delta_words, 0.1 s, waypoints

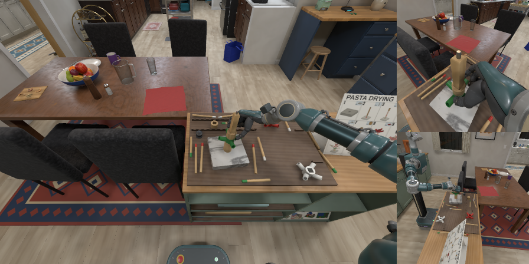R 148 490 415, -50 84 -22, -40 0 91, 37, tips 15 11 125, 15 82 125, 7 44 74, -10 39 64, -21 39 59. Base. Head 0 50. Camera 669, 0 77 64, 100 0 0

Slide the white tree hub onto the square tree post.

R right 50 up 37 away 9 ccw 11 open 1t500500500i500500500m500500500r500501501l500501499 B500500500 E499500
